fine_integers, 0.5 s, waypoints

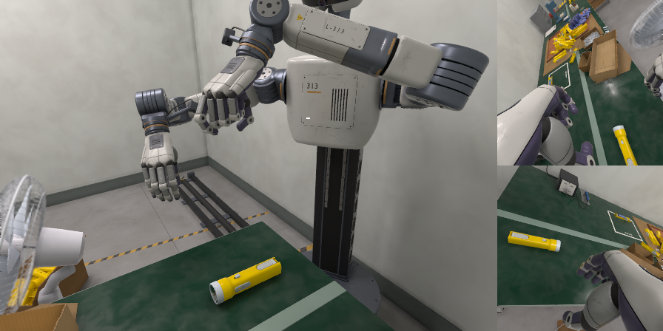R 534 -267 188, -9 10 -99, 82 57 -2, 63, tips 15 10 125, 21 87 126, 4 89 125, -12 86 122, -27 88 109. L 576 -74 357, 1 0 -100, -94 34 0, 30, tips 16 -14 112, 16 -74 108, 6 -44 75, -10 -41 67, -21 -39 60. Base. Camera 1024 221 515, -80 -45 -39, -47 88 -5
53398,-26722,18780,-13987,-26653,-753,6270,1502,1014,12475,2097,8686,12599,401,8882,12545,-1244,8641,12176,-2741,8783,10919,57551,-7404,35695,-17979,25685,5,3008,1576,-1377,11154,1632,-7409,10782,611,-4363,7461,-1037,-4054,6652,-2108,-3854,6040,0,0,0

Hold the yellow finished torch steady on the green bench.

55842,-20954,17425,-11618,-27419,-1038,5596,1507,1026,12410,2094,8244,12536,404,8321,12545,-1246,8442,12177,-2761,8654,10908,56275,-5557,30819,-11504,29195,-18,1736,1686,-2471,10619,1755,-6728,10778,621,-4322,7492,-1044,-4063,6653,-2068,-3854,6015,-13,-23,-1
